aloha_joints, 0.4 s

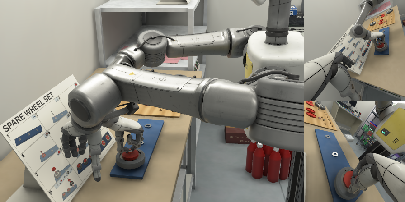R joints 98 3 -99 52 -53 104 27, 494 128 68, 0 0 -100, -81 -58 0, 0, tips 18 40 122, 20 62 124, 7 49 68, -11 46 60. L joints 57 112 -51 121 124 -51 -22, 501 444 231, 0 0 -100, -71 70 0, 104, tips 9 10 133, 25 -112 135, 6 -113 135, -11 -113 131. Torso joints 654. Base. Camera 190 1121 708, 20 -89 -41, -98 -20 -4
[0.994, 1.946, -0.887, 2.107, 2.157, -0.887, -0.391, 1.00, 0.009, 0.010, 0.133, 0.025, -0.112, 0.135, 0.006, -0.113, 0.135, -0.011, -0.113, 0.131, 1.713, 0.056, -1.729, 0.904, -0.922, 1.811, 0.466, 0.00, 0.018, 0.040, 0.122, 0.020, 0.062, 0.124, 0.007, 0.049, 0.068, -0.011, 0.046, 0.060, 0.654, 0.000, 0.000, 0.000]

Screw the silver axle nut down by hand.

[0.993, 1.946, -0.889, 2.107, 2.158, -0.885, -0.393, 1.00, 0.009, 0.010, 0.133, 0.025, -0.112, 0.135, 0.006, -0.113, 0.135, -0.011, -0.113, 0.131, 1.598, 0.286, -1.667, 1.129, -0.722, 1.384, 1.235, 0.00, 0.019, 0.047, 0.119, 0.021, 0.054, 0.120, 0.007, 0.048, 0.068, -0.011, 0.046, 0.061, 0.655, 0.000, 0.000, 0.000]
